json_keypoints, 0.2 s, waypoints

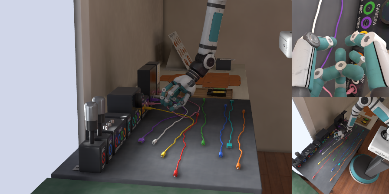R 620 135 73, 57 38 -73, 72 -66 21, 23, tips 0 -24 147, 25 -8 146, 15 21 146, 5 -7 131, 20 7 93. Base. Camera 359 1984 519, 19 -96 -21, -98 -19 0
{"arm": {"points": [552.4, 89.6, 160.3, 605.0, 149.8, 68.3, 635.9, 121.2, 77.3], "thumb": [0.0, -24.2, 146.5], "index": [25.4, -8.1, 146.5], "middle": [15.0, 21.0, 146.2], "ring": [5.3, -6.8, 131.1], "little": [20.1, 6.6, 92.9]}, "base": [0.0, 0.0, 0.000]}

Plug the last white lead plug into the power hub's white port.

{"arm": {"points": [554.9, 126.3, 159.5, 597.8, 193.9, 67.6, 632.8, 170.5, 76.8], "thumb": [0.0, -23.9, 146.2], "index": [25.5, -7.7, 146.7], "middle": [15.2, 21.0, 146.2], "ring": [5.2, -6.5, 131.3], "little": [19.4, 5.8, 93.1]}}
